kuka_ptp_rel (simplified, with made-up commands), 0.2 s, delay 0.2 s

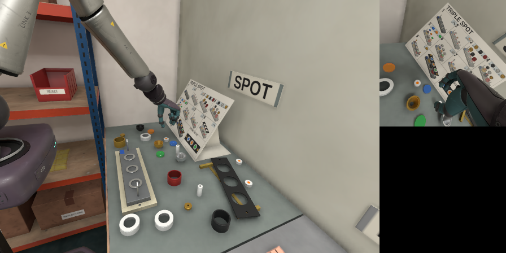R joints -21 33 2 107 -23 1 22, 547 220 137, 2 1 -100, 92 39 2, 37, tips 15 21 124, 24 73 125, 6 73 125, -10 40 66, -22 39 59. Torso joints 701. Base. Camera 328 -475 472, 39 82 -43, 91 -40 7

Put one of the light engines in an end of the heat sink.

PTP_REL {A1 -1.79, A2 4.30, A3 -0.28, A4 -3.42, A5 0.33, A6 -0.71, A7 -0.06}
GRIP(37.3)
